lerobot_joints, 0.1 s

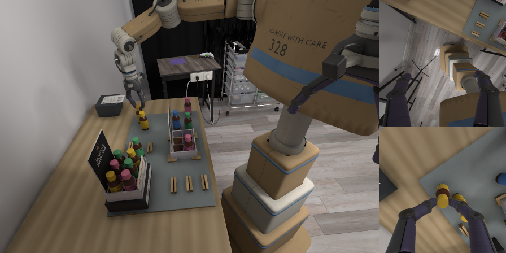R joints 90 43 -125 51 -61 21 -18, 443 -505 107, 0 0 -100, -52 85 0, 20, tips 0 -19 146, 0 18 147. L joints 137 31 -96 138 -70 40 -68, 242 191 376, 0 0 -100, 0 -100 0, 126, tips 0 75 146, 0 -74 147. Torso joints 645. Base. Camera 564 300 591, -34 -70 -63, -88 47 -4
{"right_j1.pos": 89.7, "right_j2.pos": 42.7, "right_j3.pos": -125.2, "right_j4.pos": 50.8, "right_j5.pos": -60.6, "right_j6.pos": 21.1, "right_j7.pos": -17.7, "right_grip.pos": 16, "right_thumb_x.pos": 0.0, "right_thumb_y.pos": -18.6, "right_thumb_z.pos": 146.4, "right_index_x.pos": 0.0, "right_index_y.pos": 18.1, "right_index_z.pos": 147.1, "left_j1.pos": 136.8, "left_j2.pos": 31.0, "left_j3.pos": -96.0, "left_j4.pos": 137.6, "left_j5.pos": -70.4, "left_j6.pos": 40.0, "left_j7.pos": -68.4, "left_grip.pos": 100, "left_thumb_x.pos": 0.0, "left_thumb_y.pos": 74.6, "left_thumb_z.pos": 146.0, "left_index_x.pos": 0.0, "left_index_y.pos": -74.0, "left_index_z.pos": 146.6, "t1.pos": 645.1, "forward.pos": 0.0, "left.pos": 0.0, "turn_left.pos": 0.0}

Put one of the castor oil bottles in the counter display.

{"right_j1.pos": 89.9, "right_j2.pos": 43.0, "right_j3.pos": -125.1, "right_j4.pos": 51.4, "right_j5.pos": -60.8, "right_j6.pos": 20.8, "right_j7.pos": -17.5, "right_grip.pos": 3, "right_thumb_x.pos": 0.0, "right_thumb_y.pos": -6.1, "right_thumb_z.pos": 141.1, "right_index_x.pos": 0.0, "right_index_y.pos": -0.3, "right_index_z.pos": 138.6, "left_j1.pos": 136.8, "left_j2.pos": 31.0, "left_j3.pos": -96.0, "left_j4.pos": 137.5, "left_j5.pos": -70.4, "left_j6.pos": 40.0, "left_j7.pos": -68.4, "left_grip.pos": 100, "left_thumb_x.pos": 0.0, "left_thumb_y.pos": 74.6, "left_thumb_z.pos": 146.0, "left_index_x.pos": 0.0, "left_index_y.pos": -74.0, "left_index_z.pos": 146.6, "t1.pos": 645.0, "forward.pos": 0.0, "left.pos": 0.0, "turn_left.pos": 0.0}
